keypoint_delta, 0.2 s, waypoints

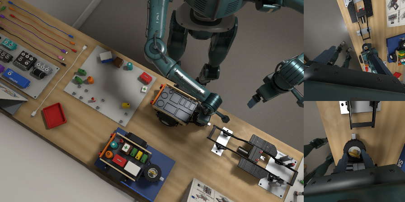R 230 1213 333, 0 100 1, -37 1 -93, 42. L 394 903 316, 0 100 -1, -89 0 -46, 110. Base. Camera 2172, 0 95 32, 100 0 0

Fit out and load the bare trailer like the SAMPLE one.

R500500500472500468526499531 L500500500
